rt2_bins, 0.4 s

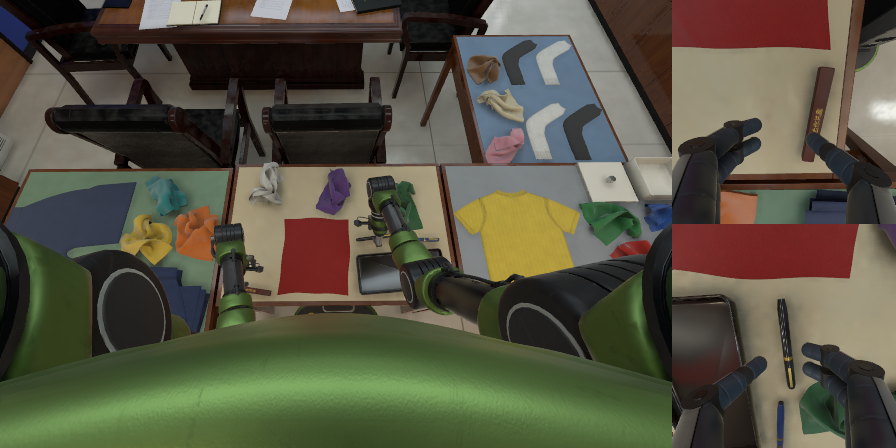R 423 -144 846, 0 0 -100, 99 11 0, 37, tips 0 -27 145, 12 27 146, -12 27 146. L 271 312 848, 2 0 -100, -99 13 -2, 48, tips 0 33 146, 12 -32 147, -12 -32 147. Base. Head 0 69. Camera 89 1 1808, 36 0 -93, 0 -100 0

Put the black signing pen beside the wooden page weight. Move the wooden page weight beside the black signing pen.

0 132 120 126 128 128 132 191 128 130 128 128 126 128 128 126 128 96 125 125 129 132 121 162 128 128 128 128 128 128 128 128 128 128 128 128 128 128
